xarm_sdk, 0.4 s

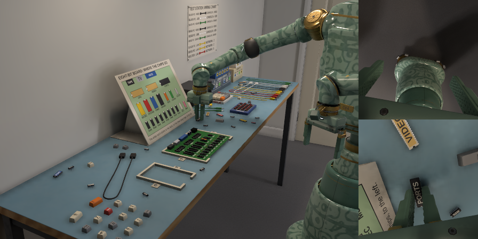R 458 -527 19, 0 0 -100, -53 85 0, 14. L 399 95 94, 1 0 -100, -1 -100 0, 110. Base. Camera 1337 757 574, -48 -81 -34, -86 51 0
right.set_servo_cartesian([458.4, -526.7, 19.1, 179.9, -0.2, -148.2])
right.set_gripper_position(108)
left.set_servo_cartesian([399.3, 95.5, 94.4, 179.8, -0.5, -0.7])
left.set_gripper_position(850)
base.move(0.0, 0.0, 0.0)

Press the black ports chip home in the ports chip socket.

right.set_servo_cartesian([480.9, -497.6, 64.2, 179.9, -0.2, -148.8])
right.set_gripper_position(3)
left.set_servo_cartesian([399.1, 95.8, 94.8, 179.9, -0.6, -0.7])
base.move(0.0, 0.1, 0.0)
